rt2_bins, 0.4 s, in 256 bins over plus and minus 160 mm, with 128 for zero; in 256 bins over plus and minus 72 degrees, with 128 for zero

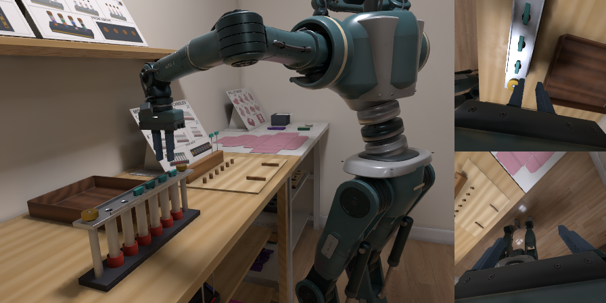R 361 -208 423, 0 0 -100, 0 -100 0, 110. L 262 561 175, 0 0 -100, 87 49 0, 24. Base. Camera -526 937 377, 78 -58 -23, -60 -80 -5

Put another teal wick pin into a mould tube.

0 128 128 128 128 128 128 0 179 70 130 128 128 128 200 128 128 128
